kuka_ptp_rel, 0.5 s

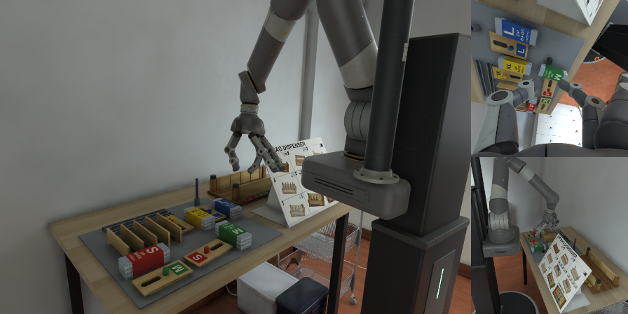R joints -93 30 -78 133 32 64 119, 379 197 230, -7 14 -99, -91 -42 1, 33, tips 0 -29 176, 30 124 157, 0 27 178, -30 125 157. Torso joints 764. Base. Camera -404 749 493, 81 -54 -24, -55 -84 2

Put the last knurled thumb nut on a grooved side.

PTP_REL {A1 11.17, A2 12.97, A3 20.13, A4 3.27, A5 30.48, A6 -8.52, A7 -8.28}
GRIP(32.7)
